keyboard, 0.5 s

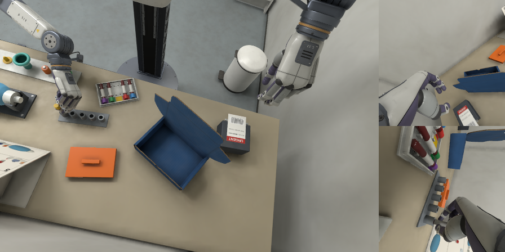R -329 759 292, -48 58 -67, 82 1 -58, 1, tips 15 35 124, 17 58 125, 7 44 67, -10 40 60, -21 40 55. L 256 398 238, 0 100 0, 21 0 98, 30, tips 15 -24 124, 24 -69 125, 7 -70 125, -10 -40 66, -21 -39 60. Camera 1612, 17 93 32, 98 -18 0

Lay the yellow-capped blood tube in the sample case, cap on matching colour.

R> d13 r40 w14 i2 q1 x1 middle 0 0 -2 ring 0 1 -2 little 0 1 -2
